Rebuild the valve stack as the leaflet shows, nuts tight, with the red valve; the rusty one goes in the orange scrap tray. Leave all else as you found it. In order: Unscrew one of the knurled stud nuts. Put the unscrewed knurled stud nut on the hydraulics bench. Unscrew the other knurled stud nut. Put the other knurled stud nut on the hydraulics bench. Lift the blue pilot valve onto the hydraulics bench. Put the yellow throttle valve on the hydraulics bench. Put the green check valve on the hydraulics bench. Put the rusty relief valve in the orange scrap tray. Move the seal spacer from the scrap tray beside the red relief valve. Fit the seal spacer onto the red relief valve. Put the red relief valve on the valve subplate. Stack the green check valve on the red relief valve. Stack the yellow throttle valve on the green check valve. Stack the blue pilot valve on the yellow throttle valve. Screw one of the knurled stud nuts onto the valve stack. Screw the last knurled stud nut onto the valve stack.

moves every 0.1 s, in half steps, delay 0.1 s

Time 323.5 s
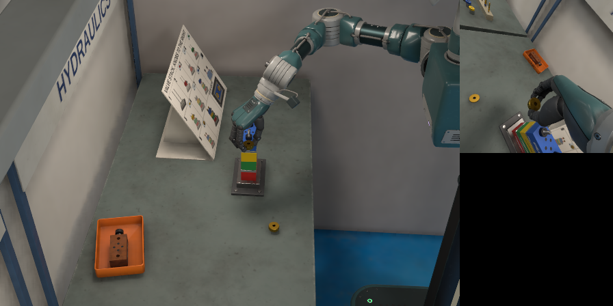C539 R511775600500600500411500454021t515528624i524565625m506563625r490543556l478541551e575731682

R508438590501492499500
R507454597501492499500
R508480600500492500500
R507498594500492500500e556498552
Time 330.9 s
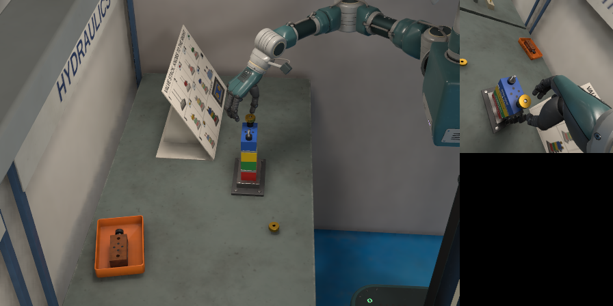C539 R507778634500600500416500446043t515518624i523576625m506575625r490540566l479539560e593731701

R523498443i500501500m500501500
R532498448t508504501
R561498474t513510501
R581498508t511514500
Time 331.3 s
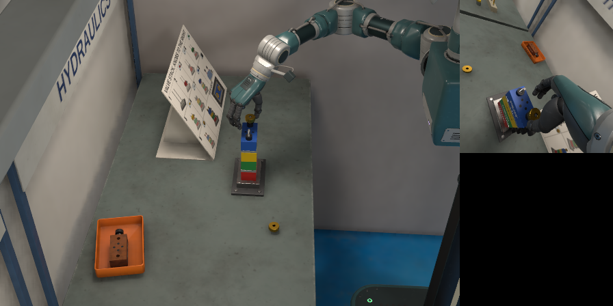C539 R513778625500600500416500445047t514514625i523576625m506576625r490540566l479539560e590731699

R552500546t503505500
R502500564t498500500
R470502564t497498500e516494512
R458502562m498494499
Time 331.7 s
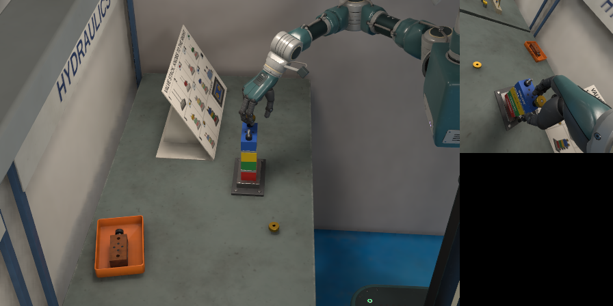C539 R517778634500600500417499445048t516518624i524580626m507584626r490540566l479539560e598731704

R445502520m499491499
R436502470i499492500m500497500
R461498436i500497500m500499500
R499496435m500501500
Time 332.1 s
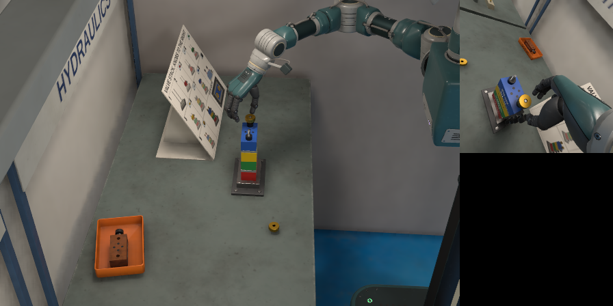C539 R507778635501600500416500446043t515518624i524576626m506575625r490540566l479539560e593731701

R525496445i500501500
R535498448t508504501
R562498472t513509501e522492520
R581498508t512514500e554494542
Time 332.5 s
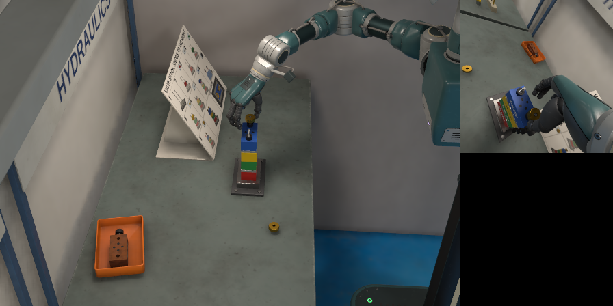C539 R513778625500600500416500445048t514514625i524576626m506576625r490540566l479539560e590731699

R552500546t503505500e558498543
R502500564t498500500e536498526
R470500564t497498500
R458502562m498494499
